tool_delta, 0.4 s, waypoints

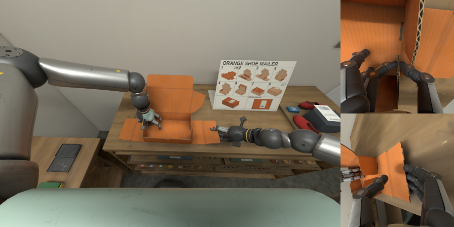R 254 556 296, -53 70 49, 75 65 -12, 42, tips 0 -30 145, 23 22 145, 0 29 147, -23 28 147. L -128 577 360, 1 100 5, -100 1 5, 0, tips 0 12 143, 23 -68 146, 0 -6 145, -23 -65 147. Base. Head 0 53. Camera 596, 0 80 60, 100 0 0

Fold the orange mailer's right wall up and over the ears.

R497495513503471511499t500501500i500506501m500500500 L501501509498500500506t500499500i500512503m500494503r500501500 B500500500
